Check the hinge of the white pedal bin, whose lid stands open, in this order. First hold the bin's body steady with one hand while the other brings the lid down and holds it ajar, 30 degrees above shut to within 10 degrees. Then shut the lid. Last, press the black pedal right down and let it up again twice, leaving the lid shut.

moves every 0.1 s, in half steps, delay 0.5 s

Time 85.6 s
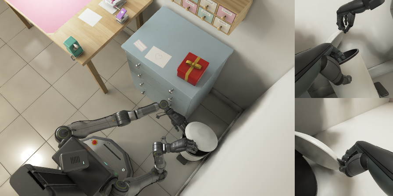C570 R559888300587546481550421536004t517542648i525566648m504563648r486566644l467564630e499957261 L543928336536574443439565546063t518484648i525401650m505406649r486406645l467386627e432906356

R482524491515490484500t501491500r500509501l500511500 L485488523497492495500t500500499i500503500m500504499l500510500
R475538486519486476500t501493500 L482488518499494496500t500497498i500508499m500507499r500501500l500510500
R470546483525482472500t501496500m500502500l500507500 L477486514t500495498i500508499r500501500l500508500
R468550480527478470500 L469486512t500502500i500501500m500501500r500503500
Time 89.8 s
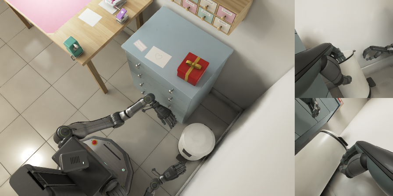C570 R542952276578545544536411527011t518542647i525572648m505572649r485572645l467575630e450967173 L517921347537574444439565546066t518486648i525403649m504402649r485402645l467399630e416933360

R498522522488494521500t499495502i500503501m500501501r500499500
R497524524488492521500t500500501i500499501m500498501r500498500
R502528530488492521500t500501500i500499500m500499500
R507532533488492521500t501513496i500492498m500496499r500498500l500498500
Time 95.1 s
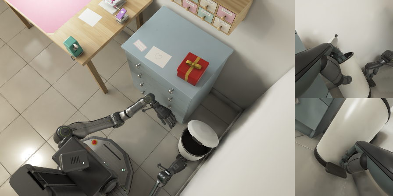C570 R547991289542585533567447552000t517558644i526564650m504561649r485561645l467564630e461972187 L517921347537574444439565546066t518486648i525403649m504402649r485402645l467399630e416933360

Ri500499500m500499500
hold
Rt502512495i499492497m501496498
R498500499t504525488i498485493m501492496
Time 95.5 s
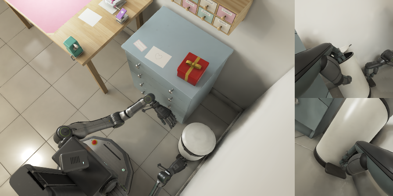C570 R547991289542585533567447552000t516553645i526564650m504562649r485561645l467564630e462971187 L517921347537574444439565546066t518486648i525403649m504402649r485402645l467399630e416933360

R498506499t504528486i498484492m501491495
R500512500t503518491i498489495m500494497
R500522500t502508496i498494498m500497499
R500528500t500499500i498499500m501499500
R500530500t500493502i499501501m501501501
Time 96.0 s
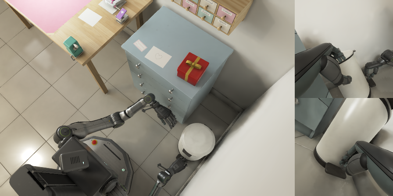C570 R547991289542585533567447552000t517553645i526562649m504561649r485561645l467564630e462971187 L517921347537574444439565546066t518486648i525403649m504402649r485402645l467399630e416933360

R500530500
R500530500
R499536498t501503499i500495498m500497499r500496500l500498500
R501546498t501498501i500497498m500498499l500496500
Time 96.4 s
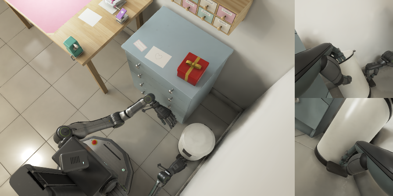C570 R547994289542585533567447552000t516556644i527562649m504561649r485561645l467564630e460972187 L517921347537574444439565546066t518486648i525403649m504402649r485402645l467399630e416933360

R501550498t501497502i499497499
R501548498t501497502 L500500500
R501542498
R501534498t501498502i499495498r500504500l500504500
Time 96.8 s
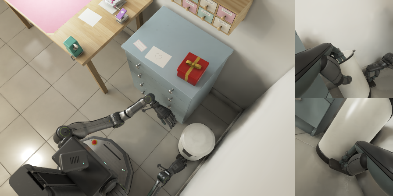C570 R547997290543584534566446552000t516556643i527564650m504562649r485561645l467564630e458973188 L517921347537574444439565546066t518486648i525403649m504402649r485402645l467399630e416932360

Rt502499502i499494498m501496500
R501516498t502500501m501496499
Rt502501501i498493498
Rt502502500i498492496m501495498
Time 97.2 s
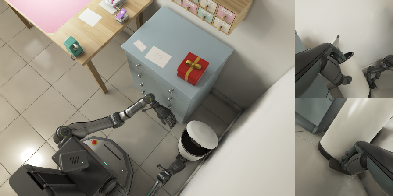C570 R546999290543584534565445552000t516557643i527565650m504563649r485557645l467560630e456974189 L517921347537574444439565546066t518486648i525403649m504402649r485402645l467399630e416933360

R501510498t502503500i498491496
R502502499t502504499i499490496
R502492499t503505499m500494498
R502476501t503506498i499489496
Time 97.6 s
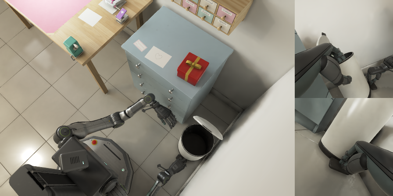C570 R547999290543584533566445552000t517558644i526565650m504563649r485561645l467564630e455974190 L517921347537574444439565546066t518486648i525403649m504402649r485402645l467399630e416933360

R500460500t503507497m500494497
R500448500t503508496i498488495m501494497
R500446500 L498498501
R498446499t502504499i498492497m501497498r500501500l500501500
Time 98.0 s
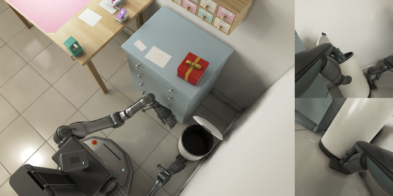C570 R546999289543584533566446552000t517558644i526565650m505564649r485561645l467564630e455974190 L517921347537574444439565546066t518486648i525403649m504402649r485402645l467399630e416933360

R495444496t502495502i499497499m500500499r500503500l500503500
R490442491t501486504i499503500m500506500r500507500l500506499
R486440485t501489503i499500499m500502500r500503500l500503500
R478444481501500498500t501488502i500503499m500504500r500505500l500505500
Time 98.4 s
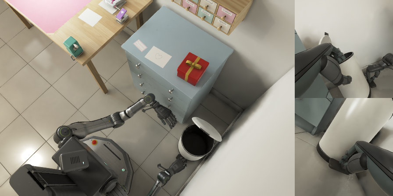C570 R547997289542585533567447552000t517558644i526564650m504562649r485561645l467564630e458973188 L517921347537574444439565546066t518486648i525403649m504402649r485402645l467399630e416933360

R476452476t501497501i500501500m500501500r500501500l500501500
R472462473503500497500t500495500i500504500m500504500r500504500l500504500
R471470471503500497500t500498500i500502500m500502500r500502500l500502500
R470472473503498497500t500495500i500505500m500505500r500505500l500505500
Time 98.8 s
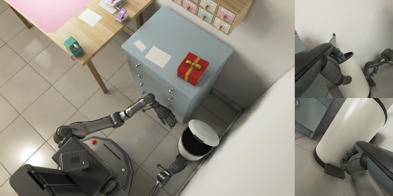C570 R545987288542585533567447552000t517550647i525566650m505565649r485566645l467568630e462971185 L517921347537574444439565546066t518486648i525403649m504402649r485402645l467399630e416933360

R469472472503498497500t500499500i500501500m500501500r500501500l500501500
R470472473504498495500t500496500i500504500m500504500r500504500l500504500
R470474473t500498500i500501500m500501500r500501500l500501500
R476476476503500497500t500495500i500505500m500505500r500505500l500505500
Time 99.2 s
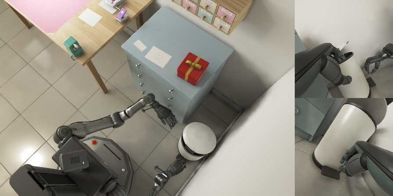C570 R541979284543584534566445551008t518543648i525568649m505569649r485569645l467572630e463967179 L517921347537574444439565546066t518486648i525403649m504402649r485402645l467399630e416933360

R480480482t500493500i500507500m500507500r500507500l500507500
R489488488t500490500i500510500m500510500r500510500l500510500
R493494496t500491500i500509500m500509500r500508500l500508500
Rr500505500l500505500
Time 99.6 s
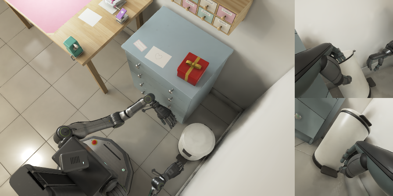C570 R536975280544582536564443551013t518540648i525571649m505571649r485572645l467574630e459964171 L517921347537574444439565546066t518486648i525403649m504402649r485402645l467399630e416933360

Rm500502500
R500498500
hold
hold
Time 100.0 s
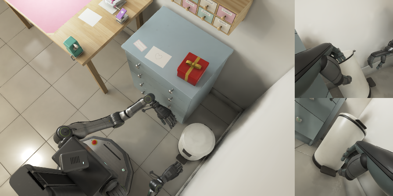C570 R533971276546581537564441550033t517531648i525581649m505581649r485582645l467584630e457961166 L517921347537574444439565546066t518486648i525403649m504402649r485402645l467399630e416933360

R502498501
hold
hold
R500498500
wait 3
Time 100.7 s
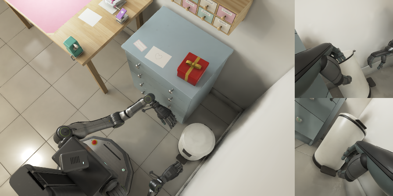C570 R532972276546581537564442550040t517527648i525585649m505585649r485585645l467587630e457961166 L517921347537574444439565546066t518486648i525403649m504402649r485402645l467399630e416933360

hold
hold
hold
hold
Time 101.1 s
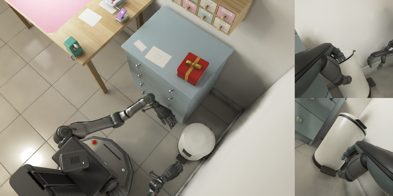C570 R533972276546581537564442550040t517527648i525585649m505585649r485585645l467587630e457961166 L517921347537574444439565546066t518486648i525403649m504402649r485402645l467399630e416933360

hold
hold
hold
